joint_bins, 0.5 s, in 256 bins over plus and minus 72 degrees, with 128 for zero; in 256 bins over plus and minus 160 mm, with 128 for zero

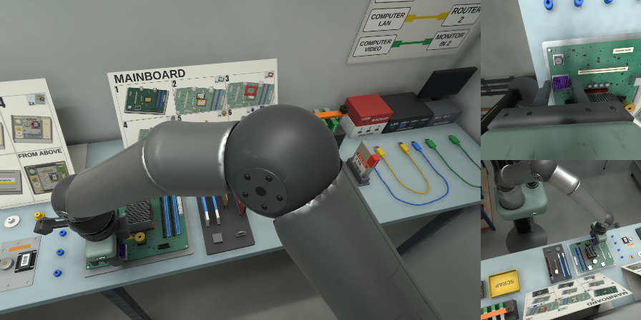R joints -33 45 21 91 -20 48 -28, 426 424 34, 0 0 -100, 100 0 0, 41. Torso joints 503. Base. Camera 135 258 668, 60 -20 -78, -24 -97 6

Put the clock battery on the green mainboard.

128 126 129 128 129 130 128 83 128 128 128 128
